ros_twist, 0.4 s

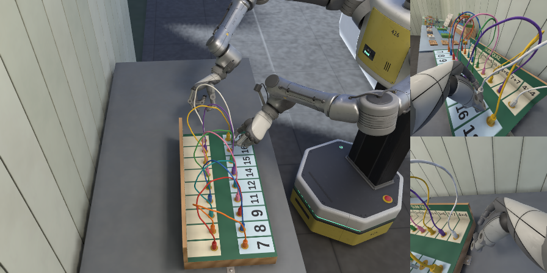R 806 -107 110, 24 66 -71, 94 -34 0, 11, tips 16 31 122, 18 70 123, 7 47 80, -11 43 72. L 758 66 98, 58 -37 -72, -54 -84 0, 2, tips 18 -37 122, 19 -62 124, 7 -48 70, -11 -46 62. Base. Camera 1202 904 1056, -26 -66 -71, -93 37 0

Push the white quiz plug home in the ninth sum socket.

right_twist: {linear: {x: 0.000, y: 0.000, z: 0.000}, angular: {x: 0.00, y: 0.00, z: 0.00}}
right_gripper: {position: 0.010}
right_thumb: {thumb_x: 0.000, thumb_y: 0.000, thumb_z: 0.000}
right_index: {index_x: 0.000, index_y: 0.000, index_z: 0.000}
right_middle: {middle_x: 0.000, middle_y: 0.000, middle_z: 0.000}
right_ring: {ring_x: 0.000, ring_y: 0.000, ring_z: 0.000}
left_twist: {linear: {x: 0.020, y: -0.004, z: -0.018}, angular: {x: 0.02, y: 0.06, z: 0.00}}
left_gripper: {position: 0.000}
left_thumb: {thumb_x: 0.000, thumb_y: 0.000, thumb_z: 0.000}
left_index: {index_x: 0.000, index_y: 0.000, index_z: 0.000}
left_middle: {middle_x: 0.000, middle_y: 0.000, middle_z: 0.000}
left_ring: {ring_x: 0.000, ring_y: 0.002, ring_z: -0.001}
cmd_vel: {linear: {x: 0.000, y: 0.000}, angular: {z: 0.000}}
